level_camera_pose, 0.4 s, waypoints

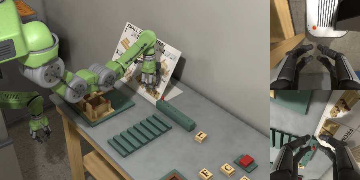R 79 1056 1419, 9 99 -4, 46 0 89, 22, tips 18 -19 146, 18 19 146, -18 19 146, -18 -19 147. L -490 1350 1347, 0 100 0, -82 0 -57, 9, tips 18 13 147, 18 -12 146, -18 -12 147, -18 13 146. Base. Camera 1980, 0 61 79, 100 0 0
R520764605509599496546500589022t500500500i500500500m500500500r500500500 L378837587500600500418500443009t500500500i500500500m500500500r500500500 B500500500

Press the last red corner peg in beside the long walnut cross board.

R536769593500600500567500574022r500501500 L378837587500600500418500443010r500500501
